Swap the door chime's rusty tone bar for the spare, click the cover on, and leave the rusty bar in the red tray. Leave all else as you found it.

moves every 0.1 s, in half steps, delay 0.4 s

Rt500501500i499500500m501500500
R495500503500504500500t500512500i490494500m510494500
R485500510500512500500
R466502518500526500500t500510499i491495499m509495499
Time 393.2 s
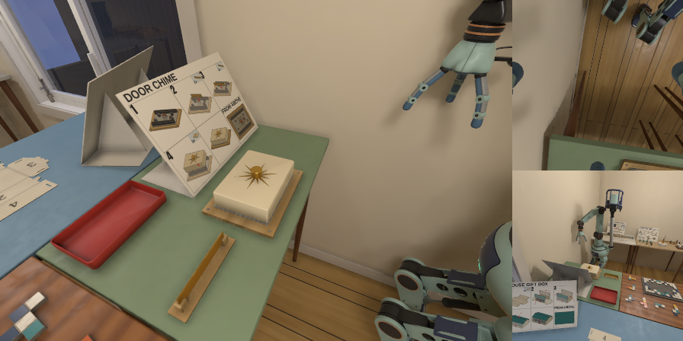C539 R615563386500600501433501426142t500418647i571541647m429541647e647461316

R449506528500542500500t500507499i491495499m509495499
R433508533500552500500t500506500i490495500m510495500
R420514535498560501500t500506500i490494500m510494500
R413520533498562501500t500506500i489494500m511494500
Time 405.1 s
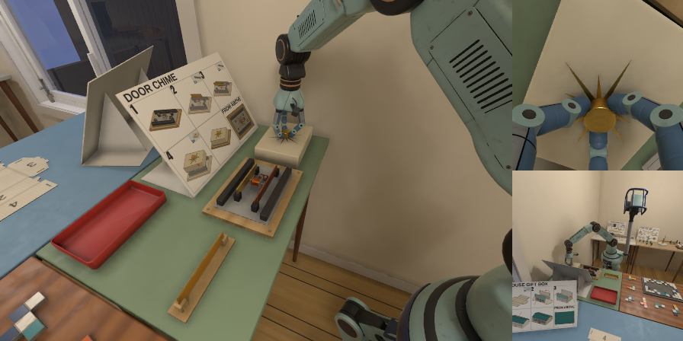C539 R523597419500600500409500541022t500483646i517510647m482511646e552497346

R500498500
R500484500
R499466498t500505500i495497500m504497500
R496454491t500511500i490494500m509494500
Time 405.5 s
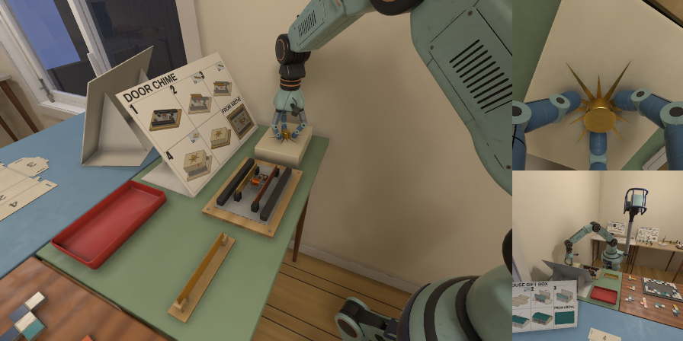C539 R523597419500600500409500541041t500472646i524514646m474516646e552497346

R493450476i490494500m509494500
R483470446t500502500i499499499m502499500
R472490420t500509496i487493493m512493494
R469502408t500504500i497499500m504498500
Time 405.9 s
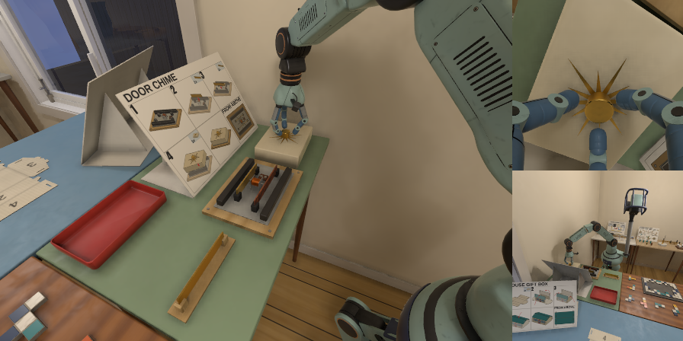C539 R522593418500600500409500541038t500473646i523513647m476514646e552496345

R469504405t500511496i486492493m514492493
R469504405t500520489i475486482m525486482
R470502407497500499500t500503499i496498498m504498498
R469502408t500509496i488493493m513493493
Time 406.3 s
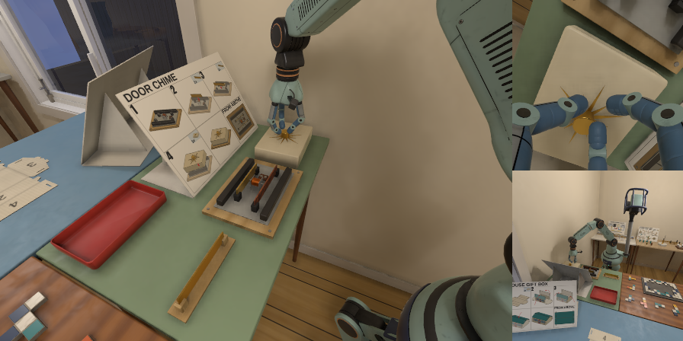C539 R518587405500600501409500541015t500484644i513507644m486508644e552487337

R469504408t500492504i508505505m493505505
R470504407t500493504i509505505m492505505
R471502408
R472502413
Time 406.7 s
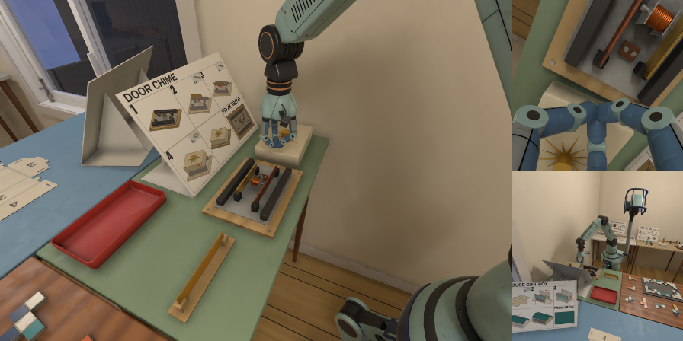C539 R511588385500600500409500541000t500491643i506503641m493503641e551480325

R473504422
R478502440499502498500i500501500
R486502459
R494502480
